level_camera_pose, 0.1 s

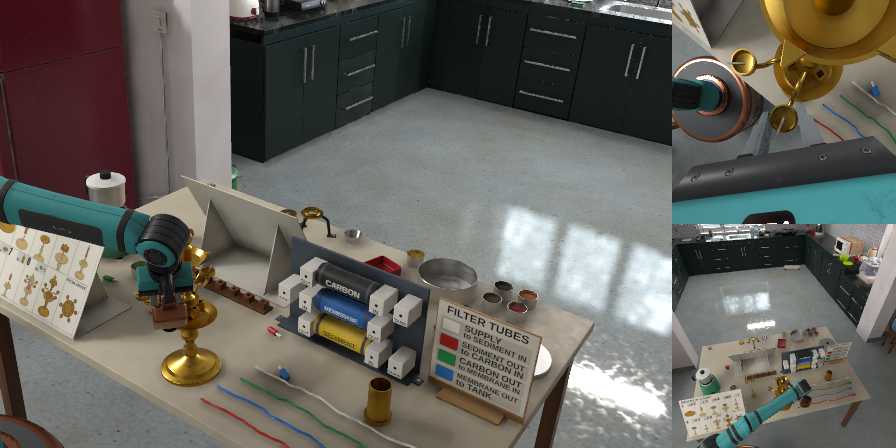R -323 931 1369, -11 92 37, 96 0 28, 35. Base. Camera 1173, 2 46 89, 100 -5 0
R419733592489592537596500528035 B500500500

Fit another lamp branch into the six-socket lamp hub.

R419735592490592537596500528001
